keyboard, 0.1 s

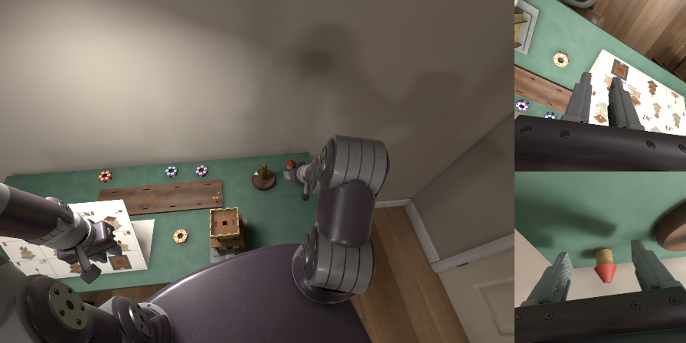R 165 904 569, -13 82 55, -97 0 -23, 76. L -365 627 159, -1 100 1, -90 0 -43, 24. Base. Camera 1748, 0 84 54, 100 0 0

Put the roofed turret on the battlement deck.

R> a1 f1 w5 k3 x7
